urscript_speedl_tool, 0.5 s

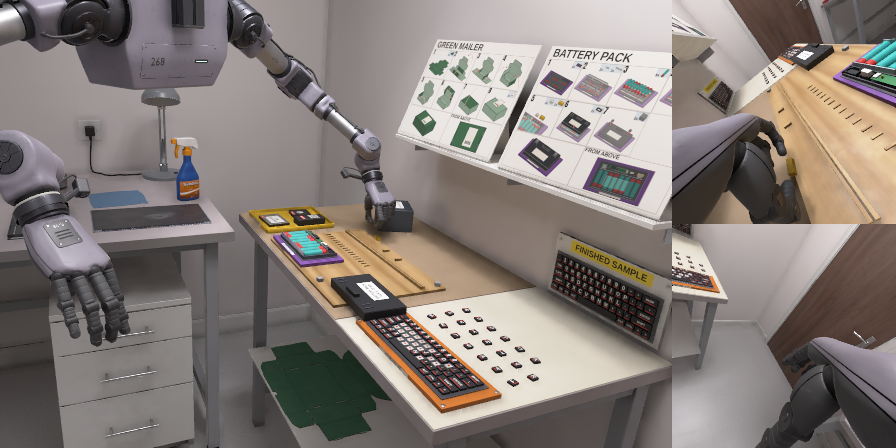R -311 378 683, 0 100 0, 84 0 -55, 96, tips 15 -12 123, 26 105 124, 5 106 125, -16 106 122, -40 102 103. L 152 548 1634, 0 100 -2, -45 2 90, 19, tips 16 -23 109, 23 -70 110, 5 -43 75, -11 -40 66, -27 -38 60. Base. Camera 593, 2 32 95, 100 -6 0

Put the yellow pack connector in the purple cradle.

speedl(in_tool([0.000, 0.000, 0.000, 0.00, 0.00, 0.00]), a=5) # right
rq_move(0) # right
set_thumb([0.000, 0.000, 0.000]) # right
set_index([0.000, 0.000, 0.000]) # right
set_middle([0.000, 0.000, 0.000]) # right
set_ring([0.000, 0.000, 0.000]) # right
set_little([0.000, 0.000, 0.000]) # right
speedl(in_tool([0.000, 0.000, 0.000, 0.00, 0.00, 0.00]), a=5) # left
rq_move(205) # left
set_thumb([0.000, 0.000, 0.000]) # left
set_index([0.000, 0.000, 0.000]) # left
set_middle([0.000, 0.000, 0.000]) # left
set_ring([0.000, 0.000, 0.000]) # left
set_little([0.000, 0.000, 0.000]) # left
set_base([-0.004, 0.009, -0.056])
